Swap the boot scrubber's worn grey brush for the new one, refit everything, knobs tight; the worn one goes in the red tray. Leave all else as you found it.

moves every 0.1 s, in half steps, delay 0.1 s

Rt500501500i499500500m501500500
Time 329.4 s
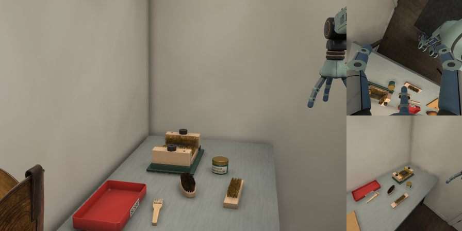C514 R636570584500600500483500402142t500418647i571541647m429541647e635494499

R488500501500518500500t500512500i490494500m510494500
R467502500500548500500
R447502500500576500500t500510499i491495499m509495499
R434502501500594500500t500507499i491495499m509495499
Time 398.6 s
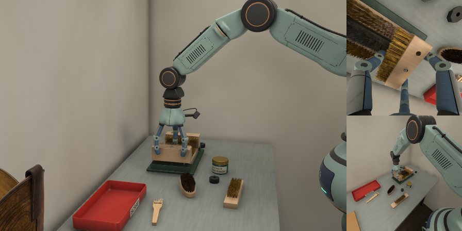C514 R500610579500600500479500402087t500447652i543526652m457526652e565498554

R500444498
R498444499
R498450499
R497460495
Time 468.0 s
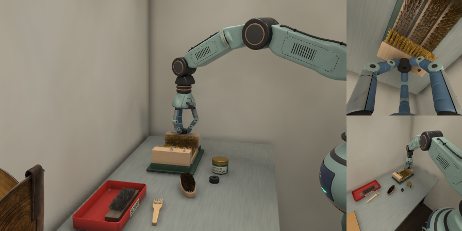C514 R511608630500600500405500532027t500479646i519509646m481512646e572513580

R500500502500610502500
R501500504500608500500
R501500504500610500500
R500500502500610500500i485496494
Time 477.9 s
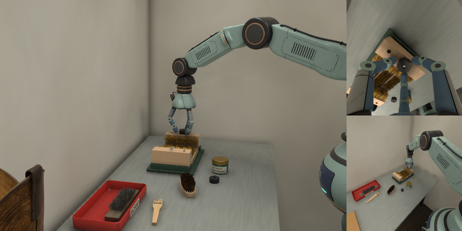C514 R511609630500600500599500510041t500471646i524514647m475514647e572512580

R500500500500388500500
R500500500500388500500
R500500500500388500500
R500500500500388500500
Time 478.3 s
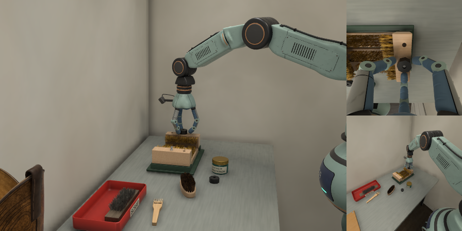C514 R511609630500600500560500580041t500471646i525514647m475514647e572512580

R500500500500388500500
R500500500500390500500
R500500500500388500500
R500500500500390500500
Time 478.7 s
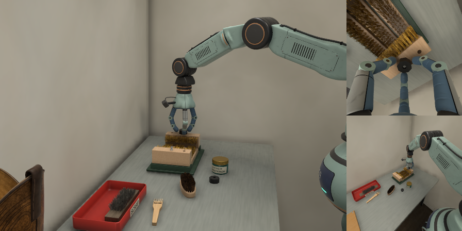C514 R511609630500600500480500598041t500471646i525514647m475514647e572512579

R500500500500388500500
R500500500500390500500
R500500500500390500500
R500500500500390500500
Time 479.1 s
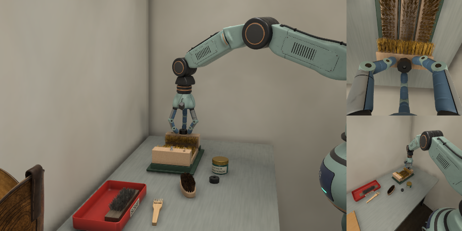C514 R511609630500600500414500552041t500471646i525514647m475514647e572512579

R500500500500388500500
R500500500500390500500
R500500500500396500500
R500500500500434500500
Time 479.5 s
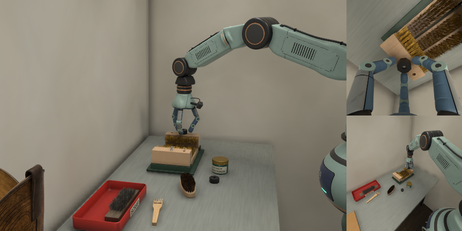C514 R511609630500600500404499472041t500471646i525514647m475514647e572512580

hold
hold
hold
Rt500505500i495498500m505498500
R500500500500502500500
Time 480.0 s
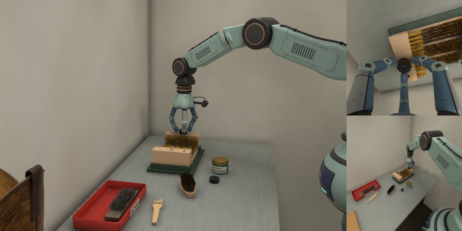C514 R511609630500600500416499445041t500471646i525514647m475514647e572512580

Rt500505500i495498500m505497500
R500500500500504500500t500505500i496497500m505497500
Rt500505500i496497500m500499500
R500500500500510500500t500499500i496497500
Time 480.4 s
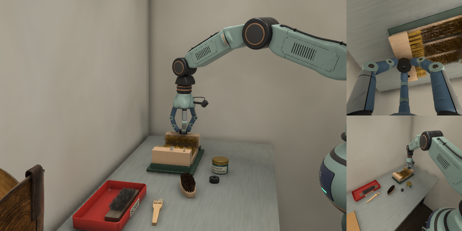C514 R511609630500600500415499447031t500477647i520512647m480512647e572512580

R500500500500544500500t500510496i488493494m514492494
R500500500500580500500t500518491i478488486m524486486
R500500500500598500500t500521489i476487484m526485484
R500500500500600500500t500522488i473486482m527484482
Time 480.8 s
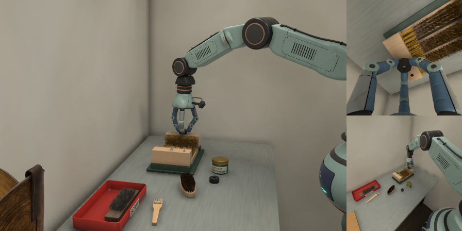C514 R511609630500600500403500477027t500478646i518510647m481511647e572512580

R500498500500604500500t500524487i470485479m530482479
R500498500500602500500t500526485i467483476m532481476
R500498500500602500500m532481477
R500498500500602500500t500526486
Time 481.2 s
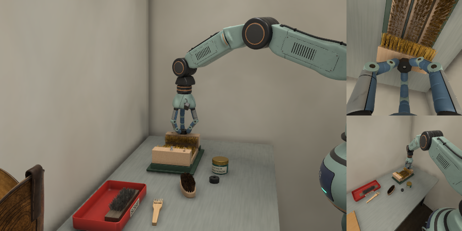C514 R511609630500600500418500558026t500479646i518510646m482511646e572512579

R500498500500600500500
R500498500500600500500
R500498502500602500500
R500498502500598500500
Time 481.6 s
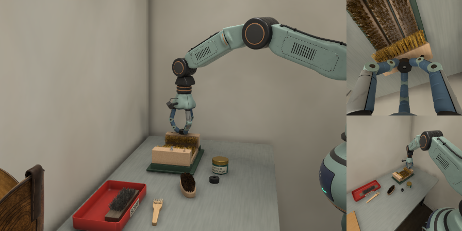C514 R511609630500600500471500596026t500479646i518510646m482511646e572512579

R500498502500580500500t500523487i469487479m528481480
R500498500500562500500t500526486i466486476m530479477
R500498500500554500500
R502496501500552500500t500523488i468488479m527480480
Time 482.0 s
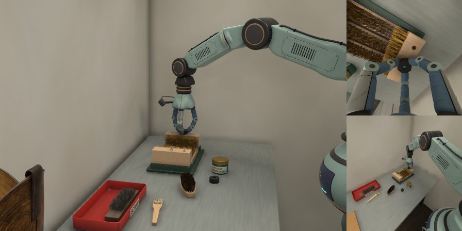C514 R511609630500600500536500593025t500479646i519508646m483512646e572513579

R502496501500552500500t500524487i466488478m528478479
R502498500500552500500t500526486i465488476m529477477
R502498500500552500500
R502496500500552500500i464489476
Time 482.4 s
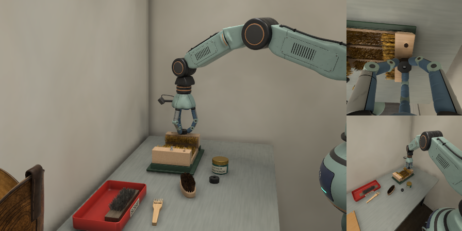C514 R511609630500600500569500573025t500479646i520507646m484513646e572513580

R500496502500554500500i463490476m527476478
R500496502500550500500
R500496502500538500500i461493476m525473478
R502496501500526500500
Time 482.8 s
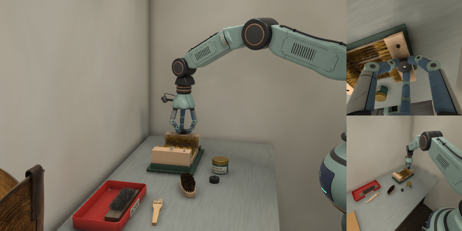C514 R511609630500600500589500546025t500480646i521505646m486515646e572513580

R502496501500522500500t501524486i460496475m523470477
R502496501500520500500
R502496501500520500500t501524486i459497475m523469476
R502496501500520500500
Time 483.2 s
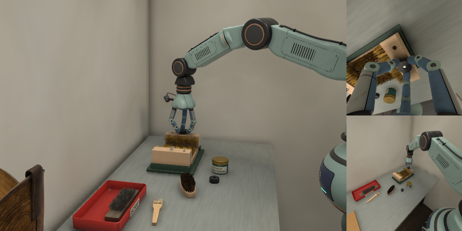C514 R511609630500600499595500532025t500480645i521504646m486515646e572513580

R502496501500520500500t501524486i459499475m523467476
R502496500500520500500t501524486i459500475m522467476
R502496500500520500500t501524486i459501475m521466476
R502500500500496500500t501524486i458501475m521465476
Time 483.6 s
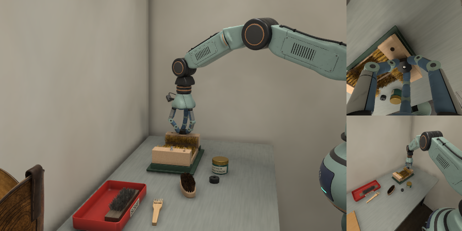C514 R510609630500600499598500519025t500480645i520504646m486515646e572513580

Rt501524486i458502475
Rt502524487m521464476
Rt502524487i458502476
Rt502524486m521464475
Rt501517492i467499483m519473483
Rt500505498i491499497m506493497
R501500498500502500500t500499500i501501500m499501500
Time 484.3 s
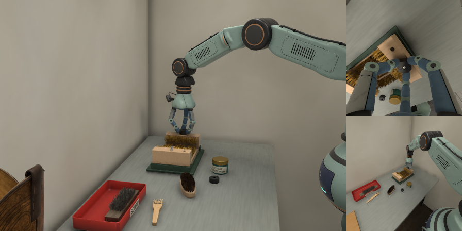C514 R511609631500600499598500522025t500480646i520505646m485514646e572513580

R500500500500500500500t500497500i502502500m497501500
R500500500t500495500i504505500m494502500
R500500500500500500500t500488500i509510500m487503500
R500496500t500490500i508511500m488502500
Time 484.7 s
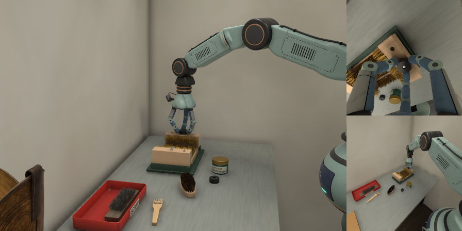C514 R511609630500600499598500522034t500475646i524507646m481517646e572513580

R500480500t500494500i504508500m492500500
R500464498
R501458496500494500500t500500501i499501501
R505466486500480500500
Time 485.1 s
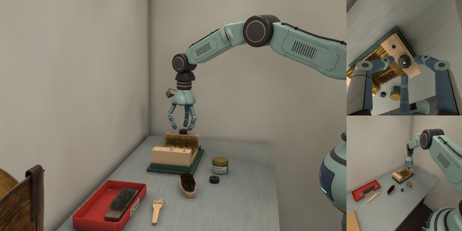C514 R511604630500600500597501523051t500467646i529516646m471517646e573510579

R512476462500454500500
R518486438500432500500
R524492418500416500500
R526498410500406500500
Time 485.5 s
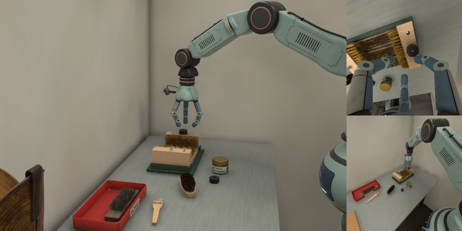C514 R514599621499600500582501558051t500467647i529516647m471517646e575500574

R527502405500400500500
R529504405500400500500
R529506407500402498500
R527508407498402499500
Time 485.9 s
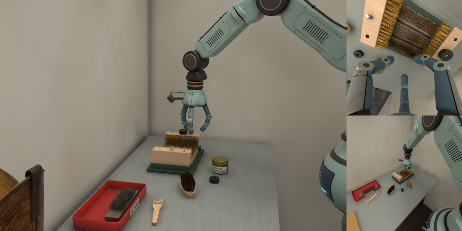C514 R520600600499600500521500598051t500467647i529516647m471517646e578486564

R525510408498400499500
R528514409500402500500
R528520409500402500500
R526524410498402500500
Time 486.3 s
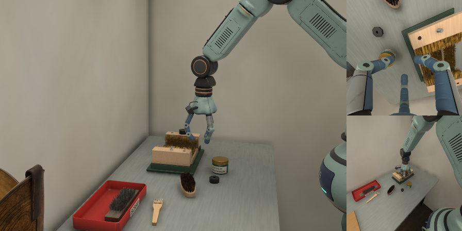C514 R527603580499600500449499586051t500467647i529516647m471517646e580478554

R524532412498400499500
R525542416500400498500
R521554431500406500500
R516560447498414500500
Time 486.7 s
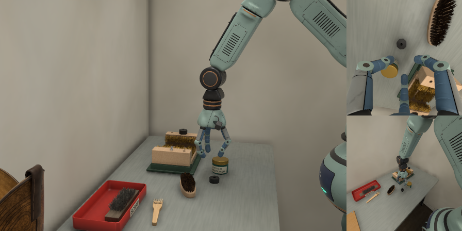C514 R533612560500600500402500521050t500467647i529516647m471517646e578477545

R509554469498432500500
R503542487500454500500
R501520498500478500500
R500506500
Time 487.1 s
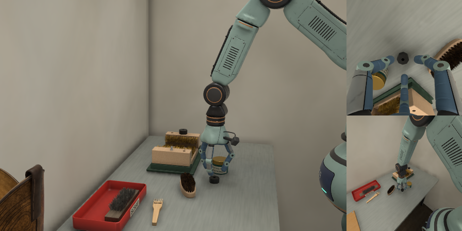C514 R535621556500600500401500485050t500467647i529516647m471517646e573482544

R500500500
R500500500500500500500
R500502500t500501499i498499499
R502516501t500508498i490495497m508495498
R505530503t500501499i498499499m500499500
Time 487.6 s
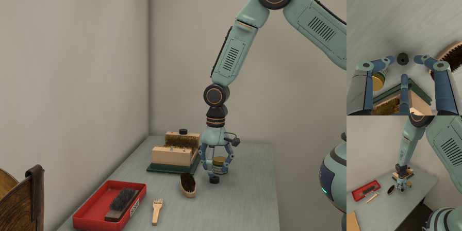C514 R535622556500600500401500483049t500468646i528516646m471517646e572483545

R503536503t500509497i488494496m511493496
R500530500t500498501i503502501m499501501
R500518500
hold
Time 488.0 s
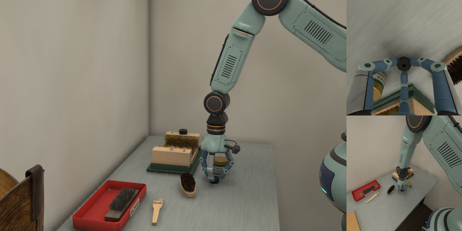C514 R535628556500600499401500484034t500474645i520512644m478513644e569487546

R502500500
hold
Rt500505500i497498500m503498500
hold
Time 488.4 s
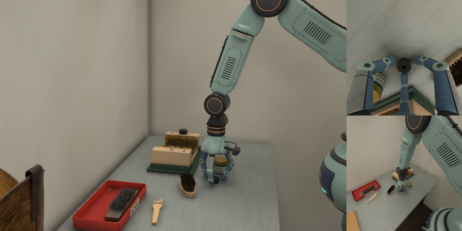C514 R535629556500600500401500484044t500470646i526515646m474515646e569487546

R500500500500498500500t500505500m503497500
Rt500505500i497498500m503498500
R500500500500498500500t500505500i497498500m503498500
R500500500500498500500t500505500m504498500
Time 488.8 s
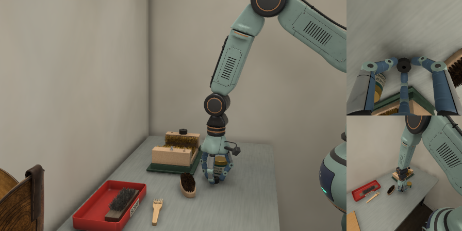C514 R535629556500600500402500483035t500476646i523513646m478513646e569487546

R500496500500494500500t500505500i497498500m504498500
R498478500500482500500t500501500i501500500m500499500
R497458503500464500500t500504498i495497498m505496498
R490438509500434500500t500508496i490494496m510493495
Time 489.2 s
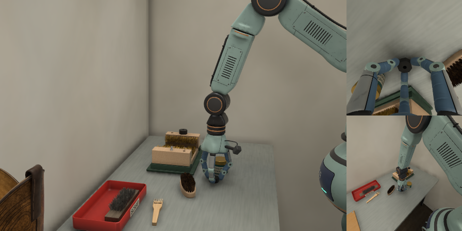C514 R535627556500600500403500476030t500479647i521512646m479512647e570486546

R481426515500412500500t500511495i486492494m514492493
R468426522500402500500i488493494
R457436529500400500500
R447450535500400500500
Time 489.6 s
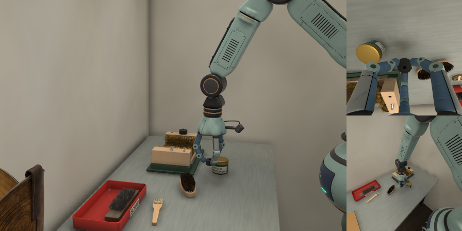C514 R531612559500600500433499426028t500480646i520511646m481512646e577478544

R438458541500398500500m512492494
R435472546500400500500
R431480547500400502500
R429488548500398502500
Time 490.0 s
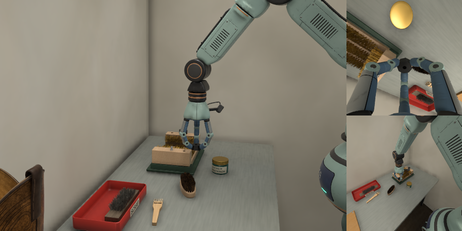C514 R518603568500600499502499400027t500480646i519511645m481512646e576480547

R431492547500402502500
R440500541500414502500
R454506531500430502500
R474516519500458502500
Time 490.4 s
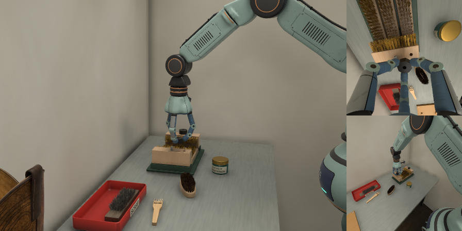C514 R503601577500600499567499425027t500480646i519511645m480511646e570489552

R489520507500480502500
R498512500t500509496i491494496m510493495
Rt500507497i493495497m508495496
hold
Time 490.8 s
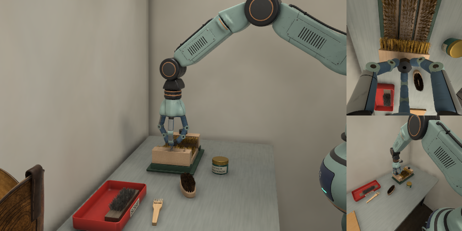C514 R500604579500600499581500441028t500480646i519511645m480511646e567494553

hold
hold
R498502499
hold
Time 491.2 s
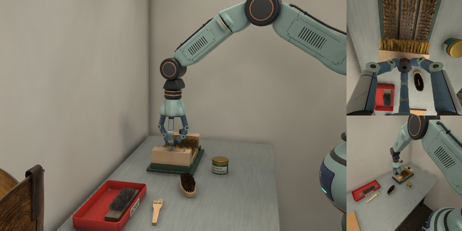C514 R500604579499600499580500440028t500480646i520511646m480512646e567494553

R498506499
R500506498
R500508500
R500508500
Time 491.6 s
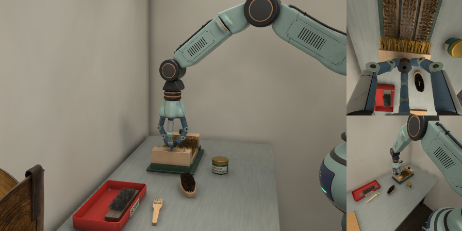C514 R499605579499600499580500440028t500480646i520511646m480512646e567494553

R500508500
R500508500
R500508500
R500508500
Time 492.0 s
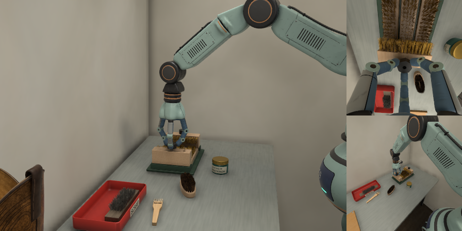C514 R499607579499600499580500440028t500480646i520511646m480512646e566495553

R500506500
R500506500
Rt500508497i492494497m510493496
R500500500m509493496
hold
